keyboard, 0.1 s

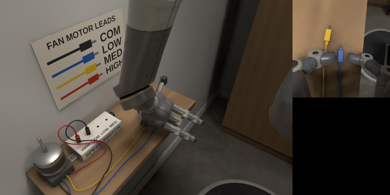R 50 544 525, 31 82 48, 84 0 -55, 23, tips 0 -24 156, 30 125 157, 0 22 159, -30 125 157. Camera 1399, -2 65 76, 100 3 0

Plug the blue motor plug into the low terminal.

> x6 thumb 0 3 -2 index 0 -4 3 middle 0 -4 -2 ring 0 -2 2
